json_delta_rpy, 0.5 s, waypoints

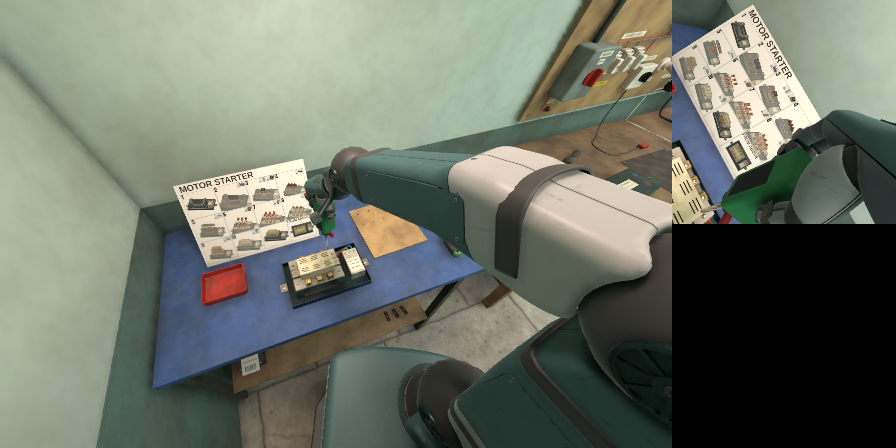R 430 251 334, 9 -10 -99, 73 68 0, 35, tips 14 21 124, 24 71 126, 6 72 125. Base. Camera 16 180 805, 62 6 -78, 9 -100 0

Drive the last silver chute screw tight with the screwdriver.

{"arm": {"position": {"x": -44.9, "y": 91.1, "z": -15.8}, "rotation": {"roll": 0.2, "pitch": 0.0, "yaw": 12.4}, "grip": 0.22, "thumb": {"thumb_x": 5.0, "thumb_y": 38.2, "thumb_z": -14.0}, "index": {"index_x": -2.4, "index_y": -19.9, "index_z": -6.0}, "middle": {"middle_x": -0.7, "middle_y": -19.0, "middle_z": -7.5}}}
